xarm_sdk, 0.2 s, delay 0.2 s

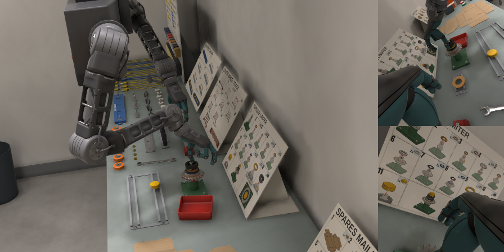R 316 -133 124, 0 0 -100, 94 -35 0, 65, tips 24 8 125, 24 88 126, 6 88 126, -10 40 66. L 273 185 182, 1 0 -100, -34 94 -1, 96, tips 15 12 123, 23 -106 124, 6 -106 125, -10 -40 66. Camera 85 -1766 1024, 11 90 -41, 98 -16 -9
right.set_servo_cartesian([316.3, -132.7, 123.9, 179.8, 0.0, 69.8])
right.set_gripper_position(577)
right.move_thumb(24.0, 8.2, 125.0)
right.move_index(23.8, 88.3, 125.5)
right.move_middle(6.3, 88.5, 125.5)
right.move_ring(-9.8, 40.3, 66.2)
left.set_servo_cartesian([272.5, 185.3, 182.1, -179.6, 0.5, -160.3])
left.set_gripper_position(850)
left.move_thumb(15.1, 12.3, 123.0)
left.move_index(23.2, -105.6, 124.3)
left.move_middle(6.0, -106.2, 125.3)
left.move_ring(-10.0, -40.2, 66.3)

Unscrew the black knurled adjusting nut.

right.set_servo_cartesian([285.4, -131.5, 122.6, 179.8, 0.1, 69.7])
right.set_gripper_position(618)
right.move_thumb(14.9, 4.4, 124.3)
right.move_index(23.7, 88.5, 125.5)
right.move_middle(6.2, 88.2, 125.5)
right.move_ring(-9.8, 40.3, 65.6)
left.set_servo_cartesian([272.3, 184.9, 182.1, -179.6, 0.5, -160.3])
left.move_thumb(15.1, 12.0, 123.1)
left.move_index(23.1, -105.7, 124.2)
left.move_ring(-9.9, -40.6, 65.8)
